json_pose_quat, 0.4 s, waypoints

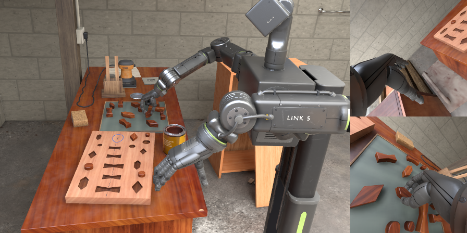R 471 -384 39, 0 0 -100, 95 -30 0, 17, tips 13 23 104, 20 54 105, 6 53 106, -8 34 52, -18 33 47. L 353 445 272, 0 0 -100, -100 0 0, 81, tips 13 10 103, 18 -89 104, 3 -90 105, -11 -90 102, -24 -88 86. Base. Camera 393 1040 720, -3 -90 -44, -100 1 4
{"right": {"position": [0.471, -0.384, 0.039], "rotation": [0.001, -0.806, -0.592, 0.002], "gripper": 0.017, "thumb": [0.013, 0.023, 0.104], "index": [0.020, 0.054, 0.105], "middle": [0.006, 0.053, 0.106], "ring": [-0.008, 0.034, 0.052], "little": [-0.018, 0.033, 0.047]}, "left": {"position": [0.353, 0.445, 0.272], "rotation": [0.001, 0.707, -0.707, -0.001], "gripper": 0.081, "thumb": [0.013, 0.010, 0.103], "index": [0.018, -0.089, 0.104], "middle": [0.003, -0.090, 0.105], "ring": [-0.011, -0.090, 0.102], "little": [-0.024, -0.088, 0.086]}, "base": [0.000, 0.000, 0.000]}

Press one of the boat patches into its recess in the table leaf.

{"right": {"position": [0.473, -0.317, 0.081], "rotation": [-0.002, -0.803, -0.596, -0.001], "gripper": 0.002, "thumb": [0.013, 0.038, 0.100], "index": [0.019, 0.046, 0.103], "middle": [0.005, 0.044, 0.103], "ring": [-0.008, 0.033, 0.049], "little": [-0.018, 0.033, 0.044]}, "left": {"position": [0.353, 0.446, 0.272], "rotation": [0.001, 0.707, -0.708, 0.000]}}
